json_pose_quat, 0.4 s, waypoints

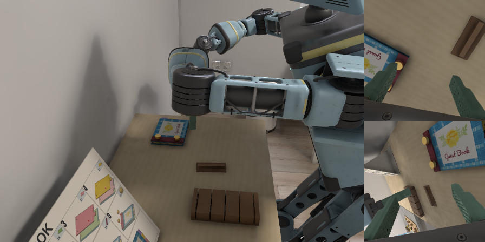R 478 -186 956, 11 81 -57, -7 -57 -82, 80. L 443 -12 937, 1 1 -100, -32 95 1, 80. Base. Camera 270 978 1537, 17 -84 -52, -98 -19 -2
{"right": {"position": [0.478, -0.186, 0.956], "rotation": [0.461, -0.885, 0.057, -0.035], "gripper": 0.080}, "left": {"position": [0.443, -0.012, 0.937], "rotation": [0.006, -0.164, 0.986, 0.005], "gripper": 0.080}, "base": [0.000, 0.000, 0.000]}

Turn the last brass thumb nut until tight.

{"done": true}
